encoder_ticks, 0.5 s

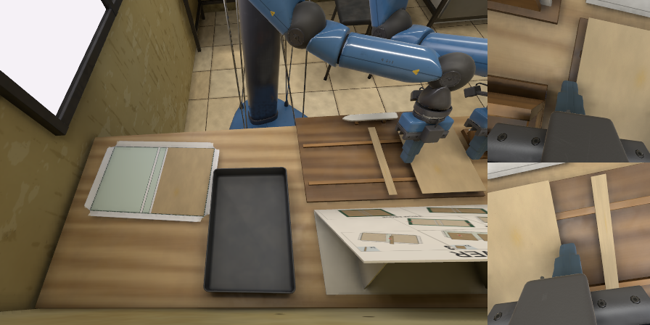R joints -45 47 46 -18 -83 59, 586 193 38, 33 -10 -94, -25 -97 2, 0. L joints 18 25 85 10 -93 -30, 627 355 39, 33 -7 -94, -24 -97 -1, 0. Torso joints 624. Base. Camera 792 -260 620, -48 5 -88, 25 96 -9
1538,2587,2567,1848,1098,2725,0,2255,2333,3016,2162,991,1703,0,624,0,0,2048

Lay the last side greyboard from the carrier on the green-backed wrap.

1609,2458,2893,1880,950,2536,0,2150,2296,3166,2117,895,1882,0,624,0,0,2048
